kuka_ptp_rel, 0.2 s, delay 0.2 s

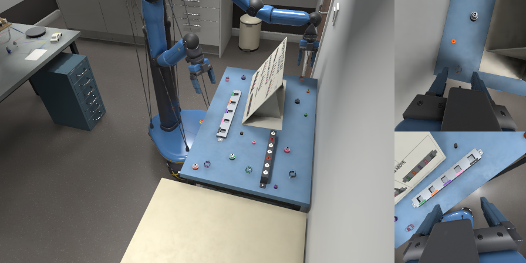R joints 12 -8 142 0 -111 0, 400 -281 208, 38 -7 -92, -20 -98 0, 94. L joints 6 52 42 19 -89 -75, 730 208 165, 11 -32 -94, -94 -34 0, 56. Torso joints 722. Base. Camera 1033 -1258 1067, -41 57 -71, 84 55 -4

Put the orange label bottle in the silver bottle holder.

R: PTP_REL {A1 0.05, A2 0.16, A3 0.04, A4 0.02, A5 -0.21, A6 -0.03}
L: PTP_REL {A1 -0.04, A2 0.15, A3 -0.15, A4 -0.01, A5 0.01, A6 0.03}
SET_torso({t1 -18.3})
